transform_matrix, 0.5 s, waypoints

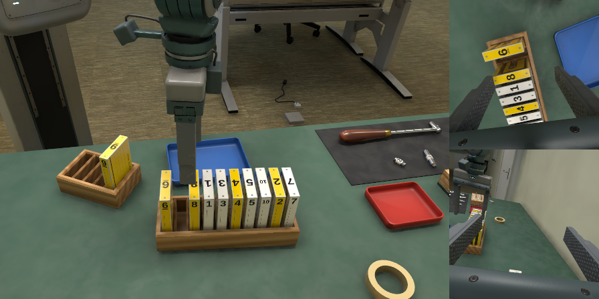R 539 -423 1098, 79 61 -7, 61 -78 13, 128. L 694 -57 939, 1 -1 -100, -68 74 -1, 94. Camera 1038 -361 1327, -52 58 -63, 72 69 5
right matrix: -0.025 0.612 0.791 0.539 0.146 -0.780 0.608 -0.423 0.989 0.131 -0.070 1.098; gripper: 0.128
left matrix: -0.737 -0.676 0.009 0.694 -0.676 0.737 -0.005 -0.057 -0.003 -0.010 -1.000 0.939; gripper: 0.094

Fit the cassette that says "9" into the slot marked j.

right matrix: -0.025 0.611 0.791 0.540 0.147 -0.780 0.608 -0.423 0.989 0.132 -0.070 1.098
left matrix: -0.904 -0.427 0.001 0.545 -0.427 0.904 -0.005 -0.111 0.001 -0.005 -1.000 0.927
